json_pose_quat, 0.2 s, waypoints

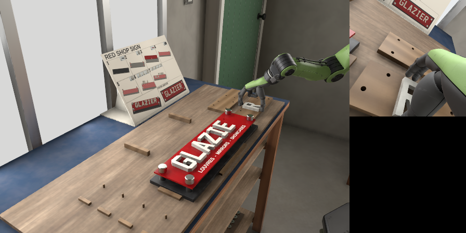R 507 -460 40, 1 0 -100, 37 -93 0, 81, tips 14 -2 124, 23 94 126, 6 95 125, -10 40 66. Base. Camera 1365 398 579, -44 -78 -45, -87 49 1
{"arm": {"position": [0.507, -0.460, 0.040], "rotation": [0.001, -0.982, -0.190, -0.007], "gripper": 0.081, "thumb": [0.014, -0.002, 0.124], "index": [0.023, 0.094, 0.126], "middle": [0.006, 0.095, 0.125], "ring": [-0.010, 0.040, 0.066]}, "base": [0.000, 0.000, 0.000]}

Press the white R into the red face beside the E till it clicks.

{"arm": {"rotation": [0.001, -0.982, -0.189, -0.008], "gripper": 0.073, "thumb": [0.015, 0.004, 0.124], "index": [0.023, 0.090, 0.126], "middle": [0.006, 0.090, 0.125], "ring": [-0.010, 0.040, 0.065]}}
